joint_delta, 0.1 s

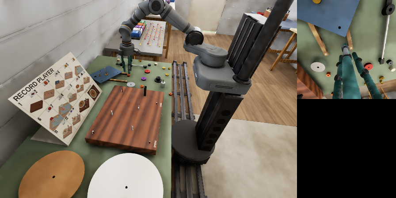R joints 36 -35 50 87 -14 50 -43, 611 -101 52, -1 -1 -100, 49 -87 0, 38. Torso joints 743. Base. Camera 370 890 651, 5 -75 -66, -99 -12 6

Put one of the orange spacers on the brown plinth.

R505496498506507490495500
